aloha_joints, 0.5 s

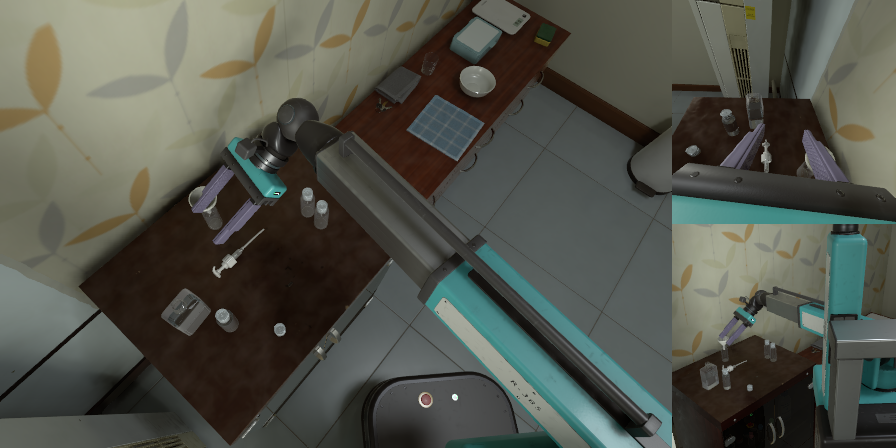R joints -34 85 232 -128 85 -94, 558 601 166, -41 67 -62, 84 54 2, 70. Torso joints 661. Camera 215 426 896, 41 -9 -91, -8 -100 6
[-0.600, 1.479, 0.232, -2.237, 1.476, -1.643, 0.55, 0.661]

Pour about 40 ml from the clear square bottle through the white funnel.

[-0.719, 1.485, 0.246, -2.355, 1.638, -1.758, 0.55, 0.661]
